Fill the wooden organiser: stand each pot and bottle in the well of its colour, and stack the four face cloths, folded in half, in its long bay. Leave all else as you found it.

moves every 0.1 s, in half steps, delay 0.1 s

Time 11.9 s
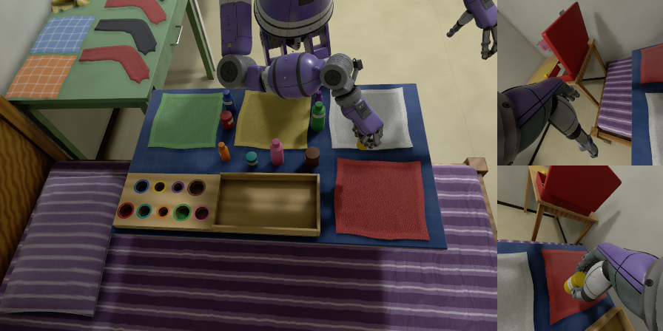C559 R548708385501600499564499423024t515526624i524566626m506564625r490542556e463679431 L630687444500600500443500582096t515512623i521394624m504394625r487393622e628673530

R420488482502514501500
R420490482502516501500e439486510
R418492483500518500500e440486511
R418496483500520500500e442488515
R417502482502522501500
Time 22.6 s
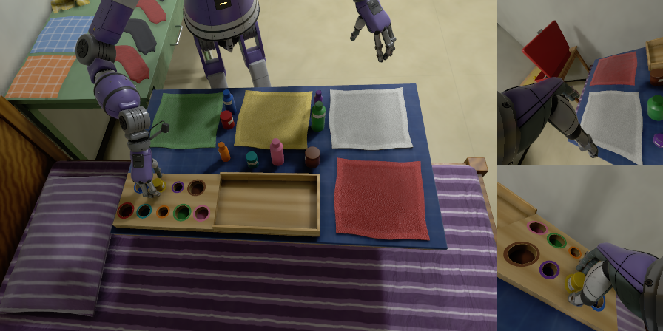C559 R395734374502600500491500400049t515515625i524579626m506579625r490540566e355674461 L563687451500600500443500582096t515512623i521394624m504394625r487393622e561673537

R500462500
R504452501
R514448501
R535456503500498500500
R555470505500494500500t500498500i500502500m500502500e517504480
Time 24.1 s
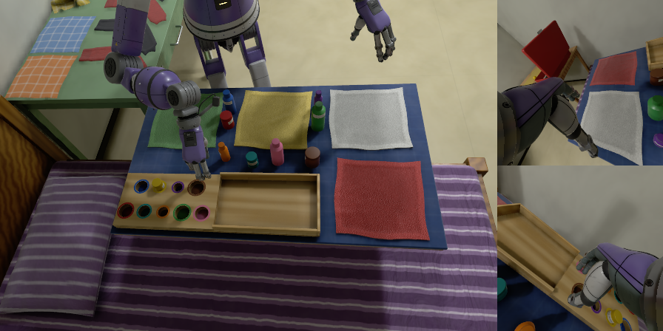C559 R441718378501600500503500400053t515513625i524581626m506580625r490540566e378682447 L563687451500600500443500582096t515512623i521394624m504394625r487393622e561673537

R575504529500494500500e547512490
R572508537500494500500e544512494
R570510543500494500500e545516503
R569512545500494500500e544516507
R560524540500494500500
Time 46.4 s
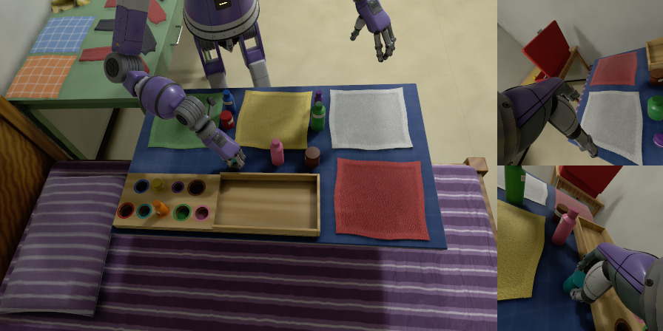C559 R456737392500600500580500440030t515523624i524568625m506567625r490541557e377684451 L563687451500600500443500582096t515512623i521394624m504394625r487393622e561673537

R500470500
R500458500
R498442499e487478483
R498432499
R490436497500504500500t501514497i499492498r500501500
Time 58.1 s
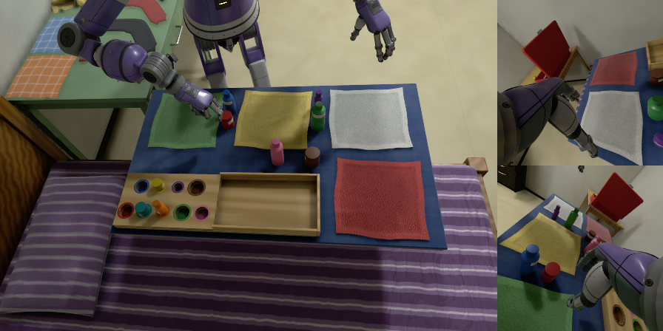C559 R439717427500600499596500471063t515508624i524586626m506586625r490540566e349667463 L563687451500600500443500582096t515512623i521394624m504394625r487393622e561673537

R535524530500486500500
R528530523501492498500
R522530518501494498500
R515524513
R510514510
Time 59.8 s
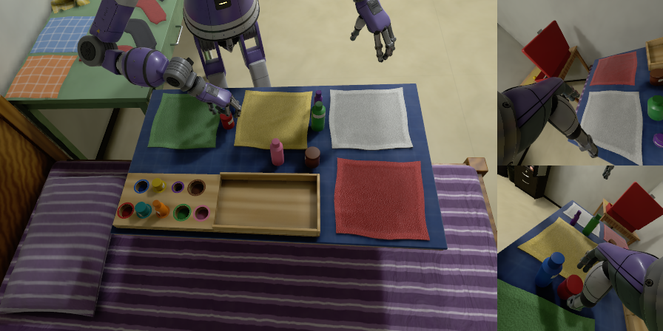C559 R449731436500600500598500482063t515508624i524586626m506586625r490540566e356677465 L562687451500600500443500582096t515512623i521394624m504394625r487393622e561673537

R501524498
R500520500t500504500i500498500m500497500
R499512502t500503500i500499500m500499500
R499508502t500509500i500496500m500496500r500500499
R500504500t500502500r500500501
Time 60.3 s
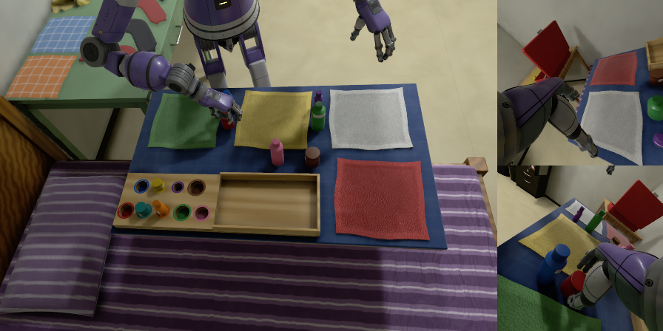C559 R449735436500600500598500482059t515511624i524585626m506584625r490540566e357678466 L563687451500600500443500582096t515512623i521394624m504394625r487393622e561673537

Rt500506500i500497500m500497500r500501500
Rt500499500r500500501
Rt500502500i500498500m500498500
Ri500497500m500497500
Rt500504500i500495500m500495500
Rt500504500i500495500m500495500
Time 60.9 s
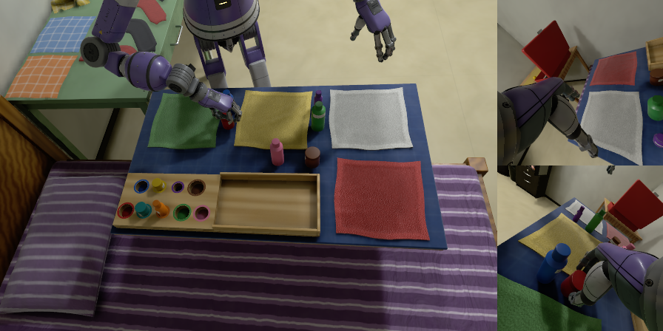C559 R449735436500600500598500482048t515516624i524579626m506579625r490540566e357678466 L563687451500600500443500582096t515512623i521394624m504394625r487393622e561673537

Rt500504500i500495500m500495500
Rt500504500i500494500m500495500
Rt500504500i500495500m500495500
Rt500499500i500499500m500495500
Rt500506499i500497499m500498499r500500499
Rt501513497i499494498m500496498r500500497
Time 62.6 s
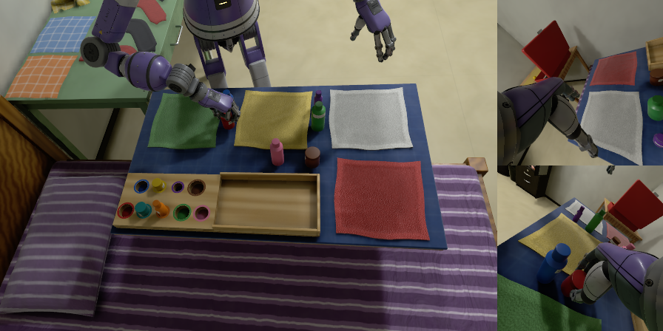C559 R449735436500600500598500482035t515521624i524571625m506571625r490541557e357678466 L563687451500600500443500582096t515512623i521394624m504394625r487393622e561673537

R500470500
R498460499r500501499
R496448495500504500500
R490444490500506500500
R475458480502512501500
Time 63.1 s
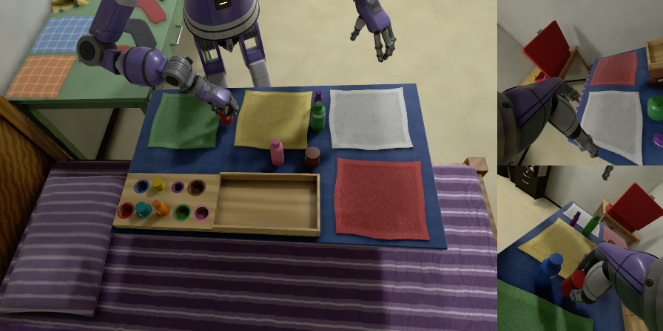C559 R448725435501600500598499480035t515521624i524571625m506571625r490543556e354674464 L563687451500600500443500582096t515512623i521394624m504394625r487393622e561673537

R463474466502520501500
R455488460500526500500
R452494458500526500500
R448494455500528500500
R448494455500528500500
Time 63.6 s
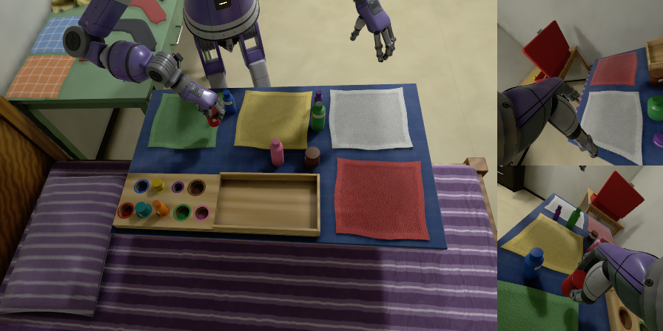C559 R437719425500600500592500461035t515521624i524571625m506571625r490543556e346665465 L562687451500600500443500582096t515512623i521394624m504394625r487393622e561673537

R450496454500528500500
R451496455500528500500
R450496457499528502500
R448494455499528502500
R448494455500528500500
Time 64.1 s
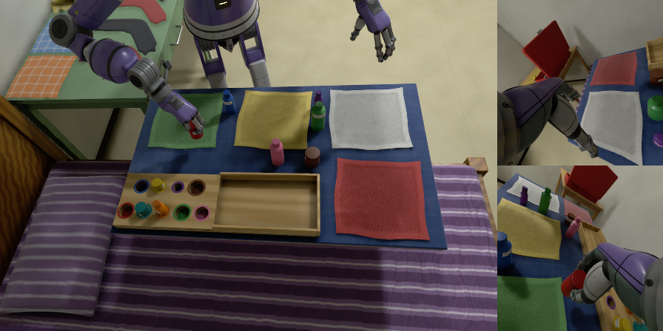C559 R424718414500600500580500440035t515521624i524571625m506571625r490543556e342658467 L563687451500600500443500582096t515512623i521394624m504394625r487393622e561673537

R451494455500526500500
R448496455499528502500
R450496454499528502500
R451494455500528500500
R450494457500528500500
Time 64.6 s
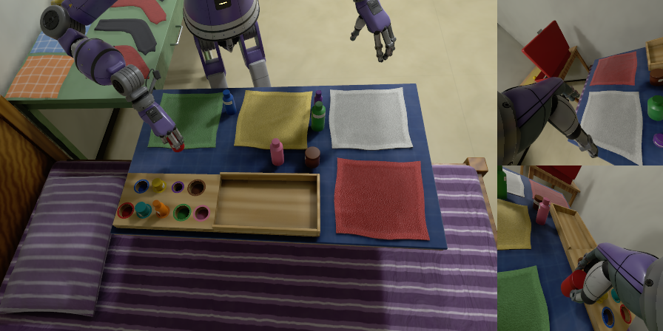C559 R410717402500600500561500421035t515521624i524571625m506571625r490543556e339653468 L562687451500600500443500582096t515512623i521394624m504394625r487393622e561673537

R450496457500528500500
R450496454499528502500
R452494453499528502500
R456496456500526500500
R458498452500526500500
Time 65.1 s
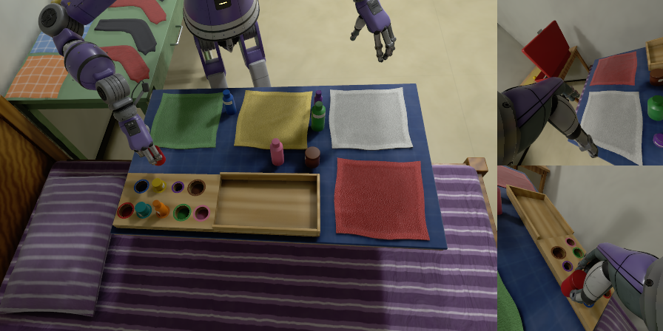C559 R396715389500600500538500407035t515521624i524571625m506571625r490543556e339652468 L562687451500600500443500582096t515512623i521394624m504394625r487393622e561673537

R463500451499528502500t502517496
R465502453497528500500
R466502451497528500500
R466502451499528502500
R468502452499528502500
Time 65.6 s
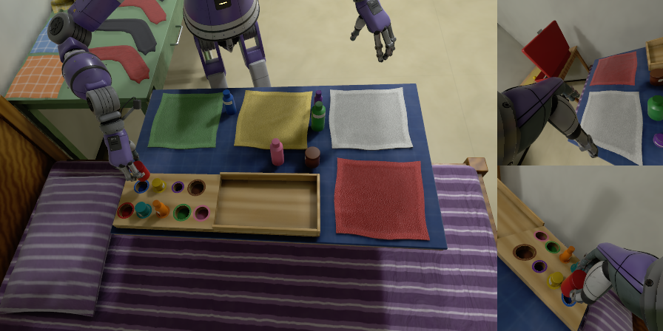C559 R385716376500600500512500401035t515521624i524571625m506571625r490543556e343659464 L563687451500600500443500582096t515512623i521394624m504394625r487393622e561673537

R468502452499526502500
R466502451499526502500
R466500451498528503500
R465502453498528503500
R469508458497524500500
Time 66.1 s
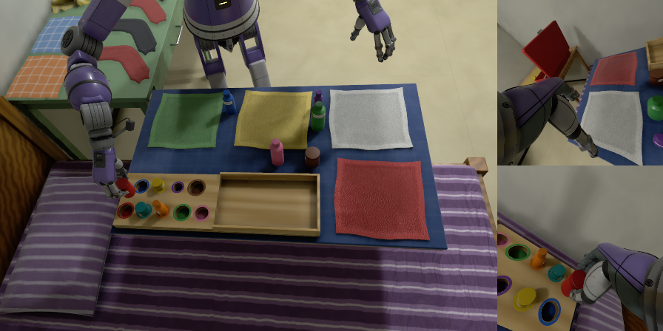C559 R375716361499600499483499401035t516521624i524571625m506571625r490543556e353666455 L562687451500600500443500582096t515512623i521394624m504394625r487393622e561673537

R477514466497520500500
R486524478499512502500
R493532490499506502500
R498534496
R500530500
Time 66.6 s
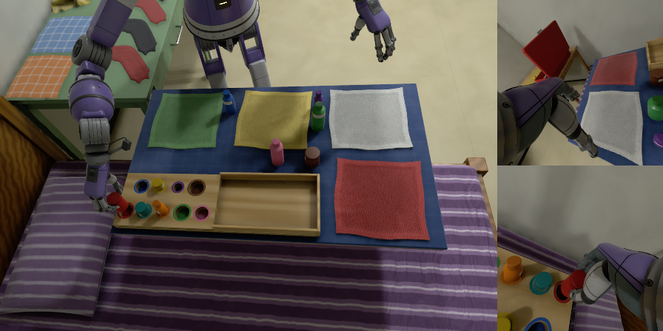C559 R370721355499600499470498404035t516521624i524571625m506571625r490543556e358669452 L563687451500600500443500582096t515512623i521394624m504394625r487393622e561673537

R500520500
R500512500
hold
hold
hold
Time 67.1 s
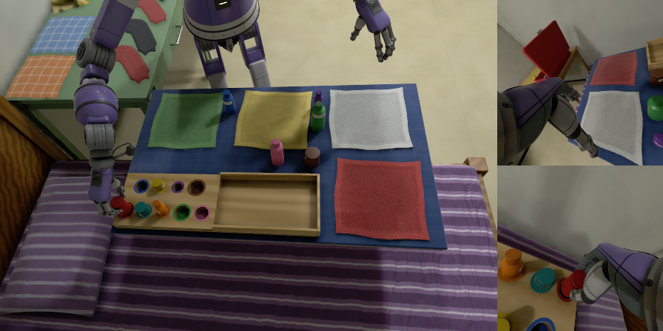C559 R370726354498600498470498405035t516521624i524571625m506571625r490543556e360671452 L563687451500600500443500582096t515512623i521394624m504394625r487393622e561673537

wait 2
R500506500
R499512502
R499512502
R500510500
R500508500
R500508500
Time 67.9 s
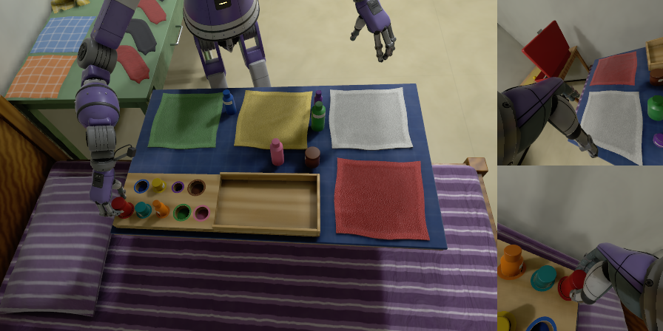C559 R370729355498600498470498405035t516521624i524571625m506571625r490543556e360672452 L562687451500600500443500582096t515512623i521394624m504394625r487393622e561673537

hold
hold
hold
R500506500
R500512500
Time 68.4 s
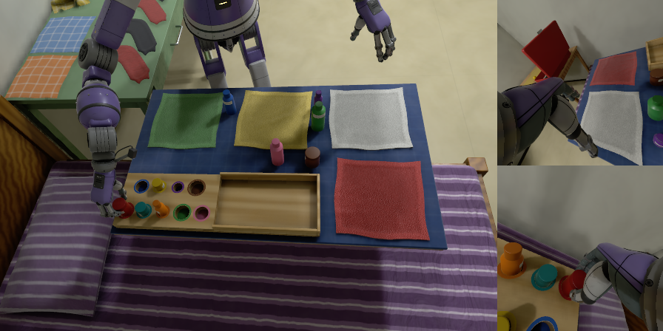C559 R370730355498600498470498405035t516521624i524571625m506571625r490543556e361672452 L563687451500600500443500582096t515512623i521394624m504394625r487393622e561673537

R500514500
R500512500
R500510500
R500506500
hold
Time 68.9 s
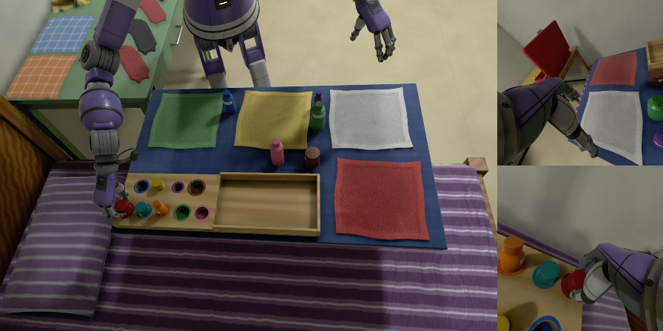C559 R370733355498600498470498405035t516521624i524571625m506571625r490543556e362673452 L563687451500600500443500582096t515512623i521394624m504394625r487393622e561673537

R500502500
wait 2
Rt501509499i499495499m500496499
Rt500499500i500499500m500499500
Ri500501500m500501500
Rt500499500i500502500m500502500
Rt500499500i500502500m500503500
Rt500498500i500503500m500503500
Rt500492500i500508500m500508500r500499504
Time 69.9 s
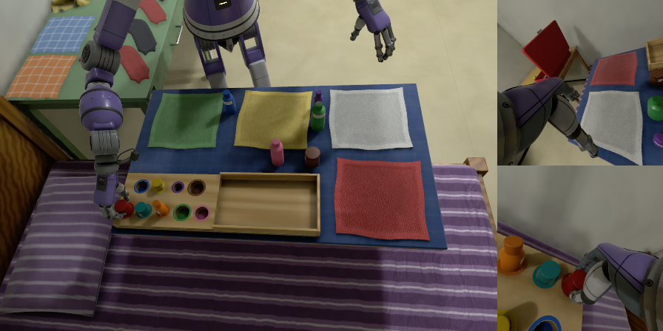C559 R370734355498600498470498405041t515518624i524574626m506574625r490543556e362673452 L563687451500600500443500582096t515512623i521394624m504394625r487393622e561673537

Rt500491500i500509500m500509500r500498506
Ri500507500r500498507
Rt500497500r500499505
Rr500500504
hold
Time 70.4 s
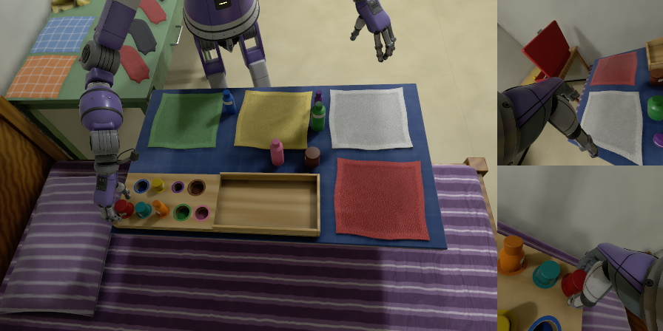C559 R370734355498600498470498405059t515510624i524583626m506583625r490540564e362673452 L563687451500600500443500582096t515512623i521394624m504394625r487393622e561673537

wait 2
R500494500
R500484500
R500468500
R500454500
R504440501
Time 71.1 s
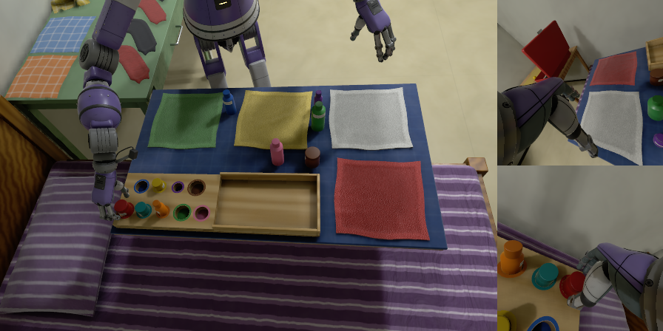C559 R370730355498600498470498405059t515509624i524584626m506583625r490541566e361672452 L563687451500600500443500582096t515512623i521394624m504394625r487393622e561673537

R510434503501498498500
R530446509501494498500e482480497
R550464516503490500500t500498500i500503500m500503500
R566480521503486500500t500497500i500504500m500504500
R575488522501486498500
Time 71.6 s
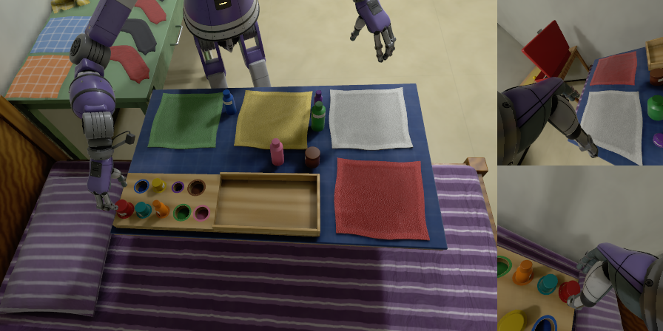C559 R377716357499600499474499403060t515509624i524584626m506584625r490541566e357668452 L562687451500600500443500582096t515512623i521394624m504394625r487393622e561673537

R577494523501486498500
R577492523501484498500
R578490522503484500500
R579492520503484500500
R583494518501484498500
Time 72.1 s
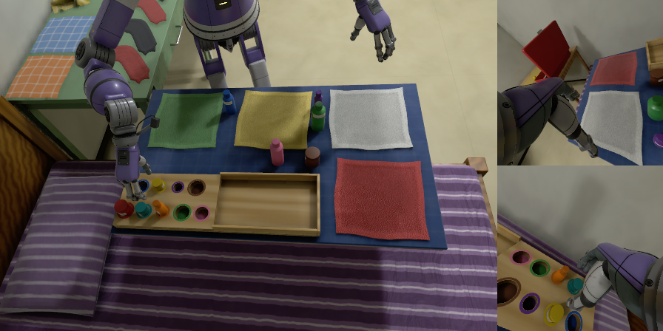C559 R397713363499600500488500401066t515507624i524587626m506587625r490541566e360671451 L562687451500600500443500582096t515512623i521394624m504394625r487393622e561673537

R581496514501482498500
R581496511500482500500
R579496513500484500500
R582496512500484500500e537508480
R581496511500482500500
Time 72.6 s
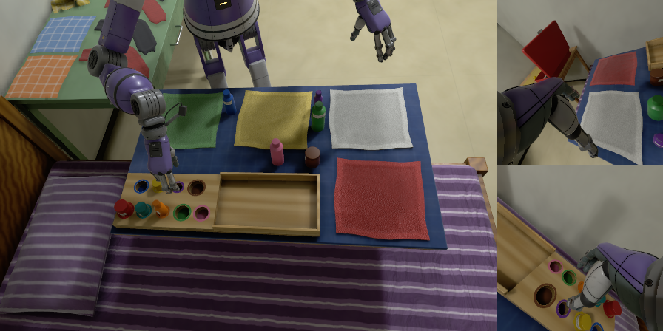C559 R420711367500600500505500400066t515507624i524587626m506587625r490541566e369675447 L562687451500600500443500582096t515512623i521394624m504394625r487393622e561673537

R582496512500482500500
R579498513501484498500
R579498513501484498500
R582496512500482500500
R582496512500482500500
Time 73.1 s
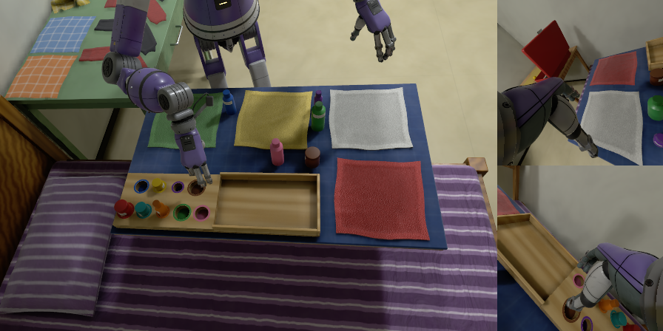C559 R443710370500600501521501402066t515507624i524587626m506587625r490541566e381678441 L562687451500600500443500582096t515512623i521394624m504394625r487393622e561673537

R581496511500484500500
R581496511498484499500
R582496512498482499500
R579496513500482500500
R579496513500484500500e551492485
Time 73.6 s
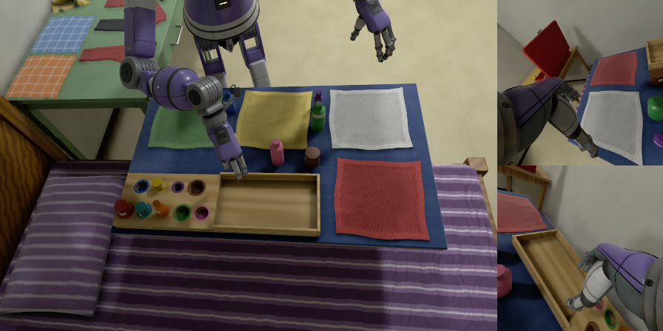C559 R468709374500600500538500408066t515507624i524587626m506587625r490541566e399678436 L562687451500600500443500582096t515512623i521394624m504394625r487393622e561673537

R579498513500484500500e551490485
R582498512501482498500
R579502517501484498500
R577506523498484499500
R575510529498484499500
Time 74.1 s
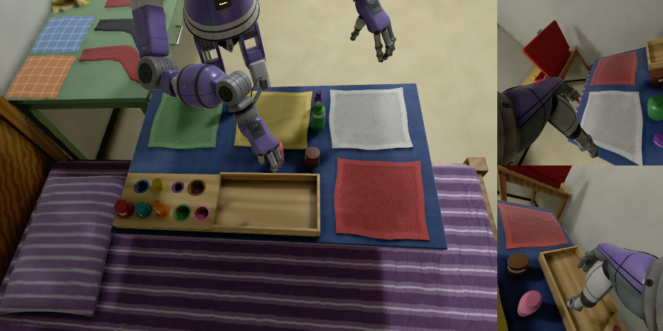C559 R488709377499600501551501414066t515507624i524587626m506587625r490541566e411676433 L563687451500600500443500582096t515512623i521394624m504394625r487393622e561673537

R574514534500486500500
R573516535500486500500
R571518534498486499500
R564522531498486499500
R553528526500488500500
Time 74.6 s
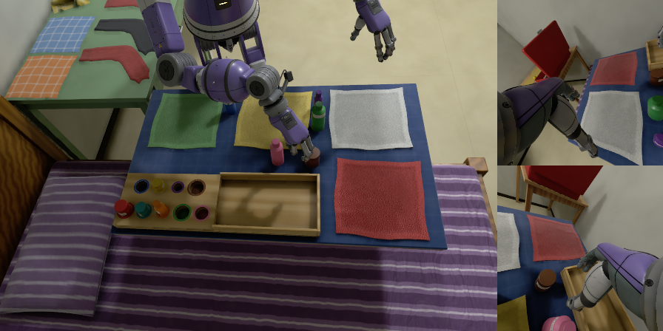C559 R508713386499600500563500422066t515507624i524587626m506587625r490541566e425676435 L563687451500600500443500582096t515512623i521394624m504394625r487393622e561673537

R540534519501492498500e527498510
R525538513e513496502
R513536507498498499500e504494498
R508530506e503498500
R505522504e503498500
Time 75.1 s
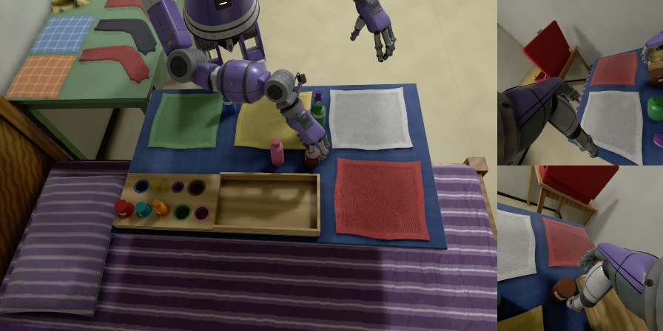C559 R518722390500600500568500426066t515507624i524587626m506587625r490541566e432675437 L563687451500600500443500582096t515512623i521394624m504394625r487393622e561673537

R503514502e500498497
hold
hold
hold
hold
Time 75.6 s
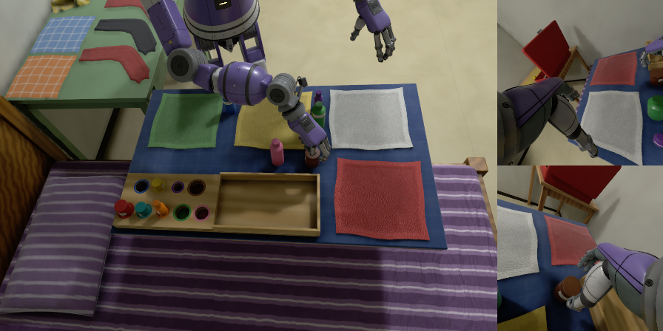C559 R519726391500600500568500427066t515507624i524587626m506587625r490541566e432675437 L562687451500600500443500582096t515512623i521394624m504394625r487393622e561673537

hold
R500504500
R500508500
R500514500
R500520500e500496497
R500526500e500492493
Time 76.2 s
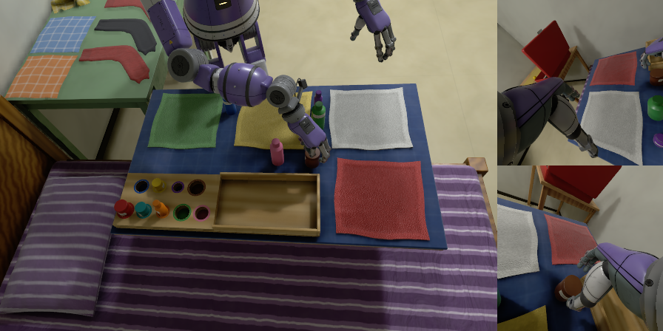C559 R519728391500600500568500427066t515507624i524587626m506587625r490541566e432675437 L563687451500600500443500582096t515512623i521394624m504394625r487393622e561673537

R500526500e501496498
R500524500e503500502
R500518500t500503500i500498500m500497500e503498500
R500512500t500504500i500496500m500496500
R500508500t500501500i500501500m500499500
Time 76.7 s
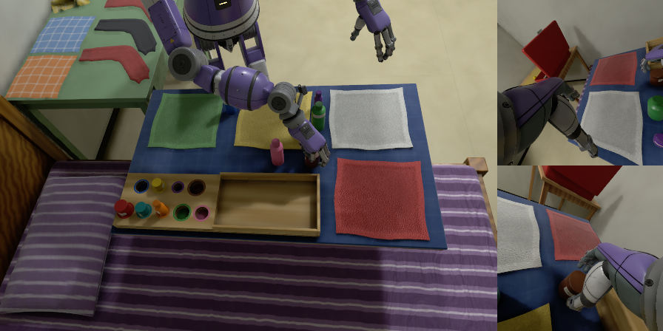C559 R519734391500600500568500427063t515508624i524586626m506586625r490541566e433674436 L563687451500600500443500582096t515512623i521394624m504394625r487393622e561673537

Rt500506500i500498500m500498500
Rt500501500
Rt500503500i500498500m500498500
Rt500508499i499496500m500495499r500500498
Rt500502500i500496500m500496500r500500501
Rt500504500i500495500m500495500
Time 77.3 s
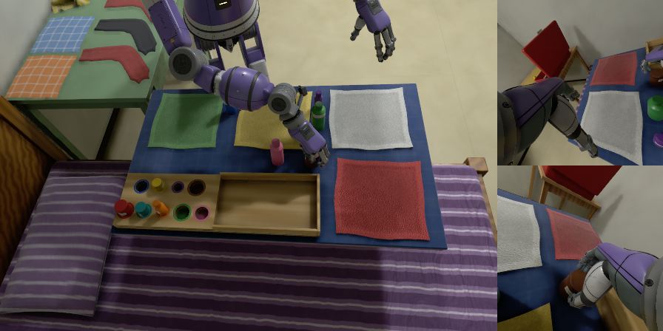C559 R519735391500600500568500427054t515514624i524583626m506582625r490541565e433674437 L563687451500600500443500582096t515512623i521394624m504394625r487393622e561673537

Rt500497500i500495499m500496500
Ri500495500m500495500
Ri500495500m500495500
Ri500496500m500495500
Ri500495500m500495500
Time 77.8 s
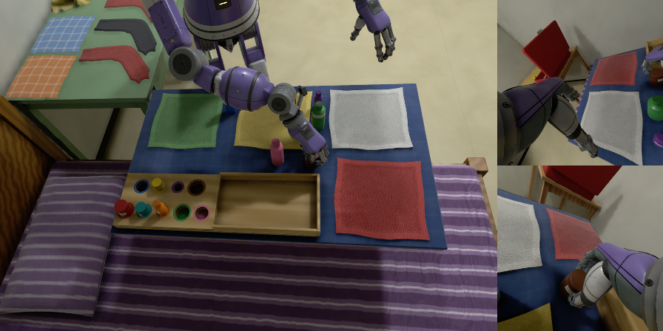C559 R519735391500600500568500427046t515514624i524575625m506574625r490541566e433674437 L563687451500600500443500582096t515512623i521394624m504394625r487393622e561673537

Ri500495500m500495500
Ri500495500m500495500
Rt500502500i500499500m501500500
Rt500509500i500498500m500498499r500500499
Rt501517499i499496499m500495498r500500497
